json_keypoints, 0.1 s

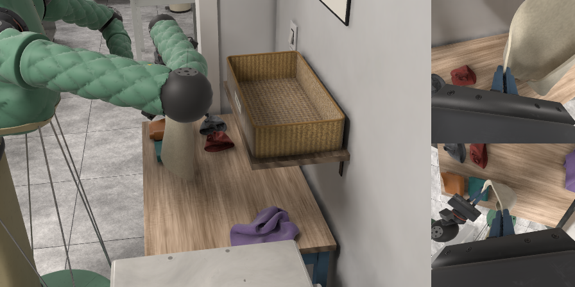R 534 4 1147, 10 13 -99, 48 -88 -7, 3. L 540 111 975, 79 -41 -46, -52 -85 -13, 4. Base. Camera 495 -1550 1871, 9 85 -52, 99 -12 -3
{"right": {"points": [522.3, -11.7, 1265.5, 528.6, 14.4, 1148.0, 539.6, -5.8, 1146.4]}, "left": {"points": [445.8, 160.5, 1030.8, 534.0, 101.2, 973.8, 546.4, 121.6, 976.9]}, "base": [0.0, 0.0, 0.000]}

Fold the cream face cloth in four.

{"right": {"points": [518.6, -27.8, 1262.4, 525.6, 1.4, 1145.8, 536.7, -15.2, 1144.0]}, "left": {"points": [449.4, 163.6, 1048.8, 529.3, 101.5, 983.0, 544.7, 122.6, 987.0]}}
